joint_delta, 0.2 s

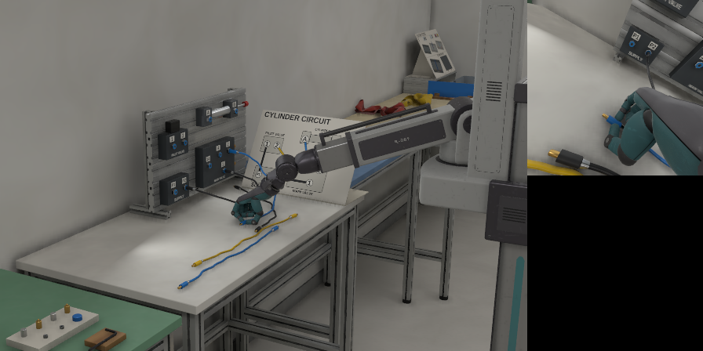R joints -25 73 80 -12 -35 39, 648 285 -6, 2 22 -97, 100 -4 1, 0, tips 19 38 102, 19 58 101, 7 33 79, -8 30 72, -17 31 62. Torso joints 697. Base. Camera -468 2328 809, 44 -86 -27, -89 -46 0

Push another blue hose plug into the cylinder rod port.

R500498501499502501501t501512494i502491495m500499496r500499496l501500497 B500500500
